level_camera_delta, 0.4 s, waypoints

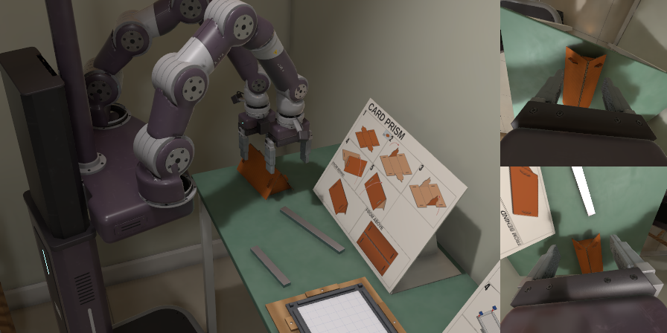R 93 930 1370, -1 100 1, -88 -1 -48, 94. L 15 983 1509, 0 100 -1, 87 0 49, 72. Base. Camera 1058, 0 57 82, 100 1 0

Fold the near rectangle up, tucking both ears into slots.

R500500500 L495452508500500500522 B500500500
